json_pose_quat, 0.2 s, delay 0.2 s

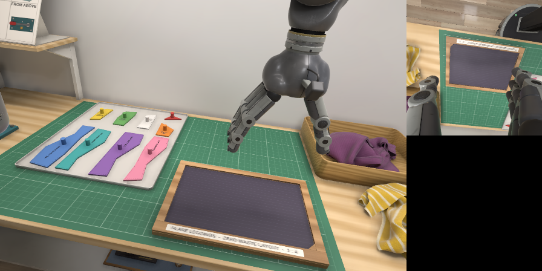R 218 -587 234, 0 0 -100, 0 100 0, 152, tips 0 -92 176, 30 90 178, 0 90 178, -30 90 178. Camera -227 -450 485, 86 3 -50, 8 -99 8
{"arm": {"position": [0.218, -0.587, 0.234], "rotation": [0.001, 0.000, -1.000, -0.001], "gripper": 0.152, "thumb": [0.000, -0.092, 0.176], "index": [0.030, 0.090, 0.178], "middle": [0.000, 0.090, 0.178], "ring": [-0.030, 0.090, 0.178]}}

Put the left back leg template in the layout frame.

{"arm": {"position": [0.218, -0.588, 0.196], "rotation": [0.000, 0.000, -1.000, 0.000]}}
